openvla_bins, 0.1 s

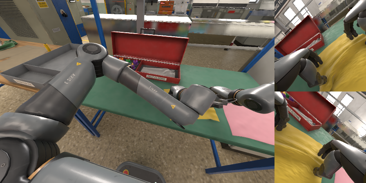R 386 51 503, 0 58 81, 10 -81 58, 40, tips 17 18 124, 26 75 125, 6 75 125, -13 40 67. L 206 50 490, 2 59 81, -6 81 -58, 40, tips 17 -19 123, 26 -75 124, 6 -75 124, -13 -41 67. Base. Head 14 46. Camera 417, 0 -70 -72

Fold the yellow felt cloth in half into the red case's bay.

128 128 128 128 128 128 115 128 128 128 128 128 128 128 128 128 128 128 128 128 129 129 128 128 128 105 128 128 128 128 128 128 128 128 128 128 128 128 128 128 128 128 128
